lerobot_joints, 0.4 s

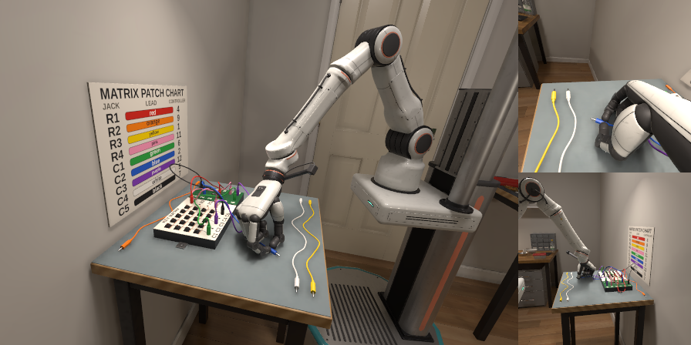R joints -20 34 112 -89 -35 98, 540 337 -3, -25 24 -94, 71 71 -1, 0, tips 25 51 153, 28 76 156, 9 62 93, -14 58 83, -30 58 75. Torso joints 516. Base. Camera 587 861 413, 0 -94 -34, -100 -3 9
{"j1.pos": -19.8, "j2.pos": 34.1, "j3.pos": 112.1, "j4.pos": -88.7, "j5.pos": -35.4, "j6.pos": 97.6, "grip.pos": 0, "thumb_x.pos": 25.1, "thumb_y.pos": 51.5, "thumb_z.pos": 153.3, "index_x.pos": 27.5, "index_y.pos": 75.9, "index_z.pos": 155.6, "middle_x.pos": 9.1, "middle_y.pos": 61.7, "middle_z.pos": 92.9, "ring_x.pos": -13.8, "ring_y.pos": 58.3, "ring_z.pos": 82.9, "little_x.pos": -30.4, "little_y.pos": 57.9, "little_z.pos": 75.0, "t1.pos": 516.2, "forward.pos": 0.0, "left.pos": 0.0, "turn_left.pos": 0.0}

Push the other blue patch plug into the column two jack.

{"j1.pos": -19.8, "j2.pos": 32.7, "j3.pos": 112.3, "j4.pos": -90.7, "j5.pos": -35.7, "j6.pos": 100.1, "grip.pos": 0, "thumb_x.pos": 26.4, "thumb_y.pos": 65.1, "thumb_z.pos": 147.8, "index_x.pos": 28.9, "index_y.pos": 63.4, "index_z.pos": 149.1, "middle_x.pos": 9.2, "middle_y.pos": 63.2, "middle_z.pos": 92.3, "ring_x.pos": -14.3, "ring_y.pos": 60.2, "ring_z.pos": 82.4, "little_x.pos": -29.9, "little_y.pos": 57.8, "little_z.pos": 75.0, "t1.pos": 516.2, "forward.pos": 0.0, "left.pos": 0.0, "turn_left.pos": 0.0}
